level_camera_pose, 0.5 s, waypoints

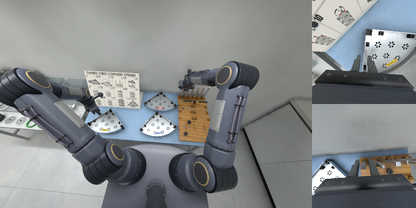R 228 654 584, 3 91 42, 100 0 -8, 28. L -437 703 384, 0 100 0, 65 0 -76, 20. Base. Camera 784, 0 84 55, 100 0 0
R557664396503591542600500492028 L391676346500600500565500424020 B500500500

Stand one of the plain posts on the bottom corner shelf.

R557664396503591542600500492000
